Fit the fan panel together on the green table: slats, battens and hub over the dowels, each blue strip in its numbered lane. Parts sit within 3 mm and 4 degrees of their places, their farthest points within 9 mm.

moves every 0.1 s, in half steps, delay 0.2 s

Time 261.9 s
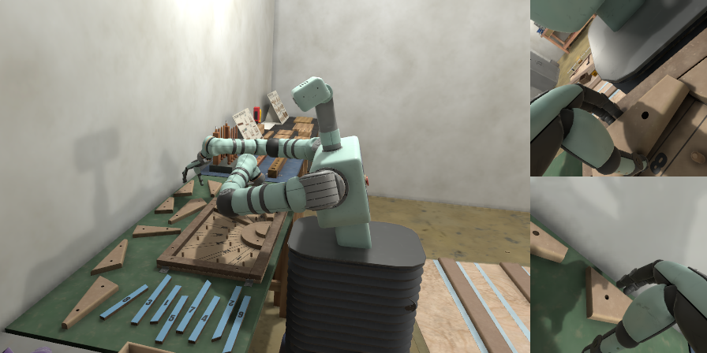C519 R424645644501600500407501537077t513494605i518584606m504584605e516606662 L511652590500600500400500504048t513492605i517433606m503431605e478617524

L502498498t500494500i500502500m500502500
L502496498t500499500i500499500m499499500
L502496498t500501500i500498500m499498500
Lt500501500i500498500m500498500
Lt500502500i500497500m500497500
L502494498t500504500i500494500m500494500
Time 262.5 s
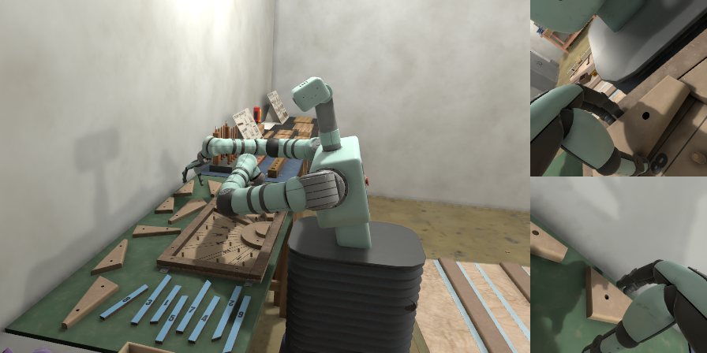C519 R424645644501600500407501537077t513494605i518584606m504584605e516606662 L511651590500600500400500504052t513495605i518431605m502430605e478617524

L502480498i500494500m500495500
L500468496500500502500t499502500
L484474495501500508500t499499500m501499500
L465486495501500512500
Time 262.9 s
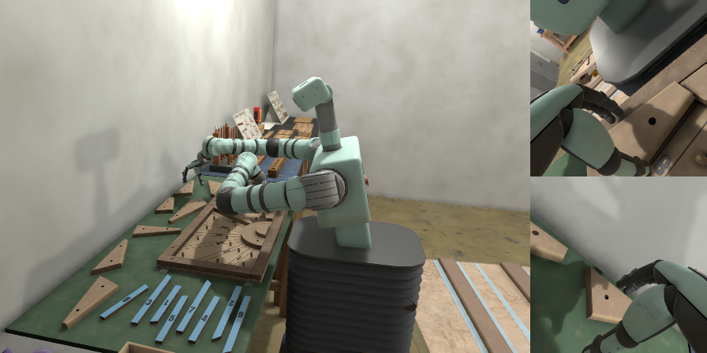C519 R424645644501600500407501537077t513494605i518584606m504584605e516606662 L511649590500600500400500504061t513498605i518426605m503424605e478616524

L459490494501500514500
L463494493501500516500
L477502494
L494508497
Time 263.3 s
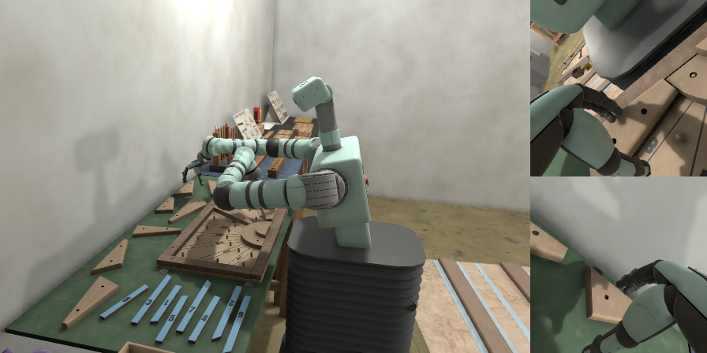C519 R424645644501600500407501537077t513494605i518584606m504584605e516606662 L503646589491600500400491504060t513497605i518425605m503424605e476611523

L502512498
L504512498
L502512498
L502514498
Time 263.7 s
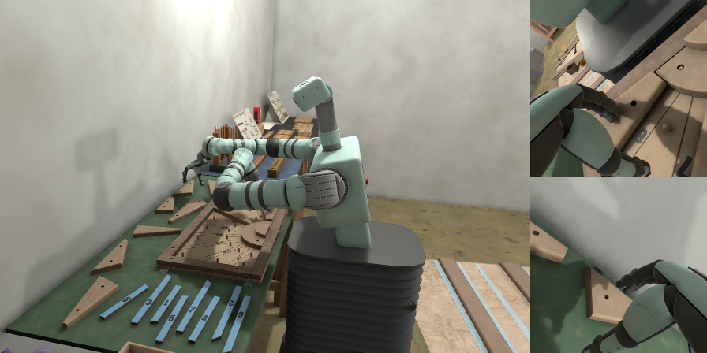C519 R424645644501600500407501537077t513494605i518584606m504584605e516606662 L501649589488599501401488504060t513497605i518425605m504424605e475611522

L502516498
L500516498
L498518498
L498524498
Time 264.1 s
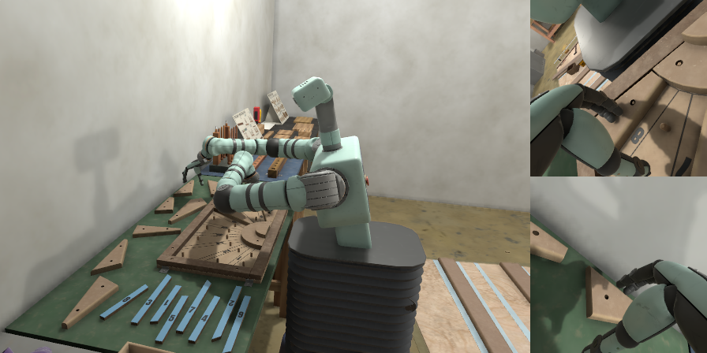C519 R424645644500600500407501537077t513494605i518584606m504584605e516606662 L501651589489599501401489504060t513497605i518425605m504424605e476614522

hold
hold
Li500498501
hold
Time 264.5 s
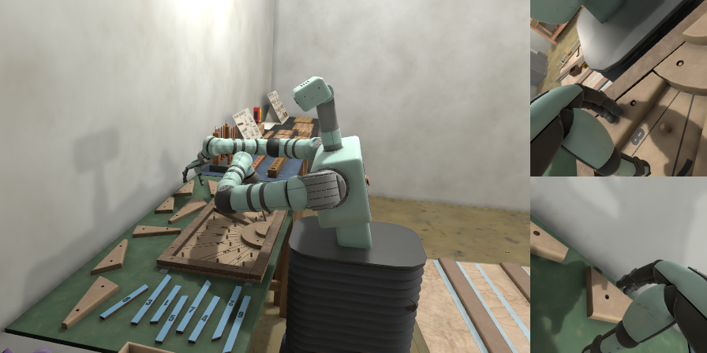C519 R424645644500600500407501537077t513494605i518584606m504584605e516606662 L502651589492600501400492504059t513497605i518426605m504425604e476614522

L496518496m499498502
L487492493501496510500i499498501
L473466488503488508500t500501500i500497501m500497502
L442456475506470503500i500499500m500499500
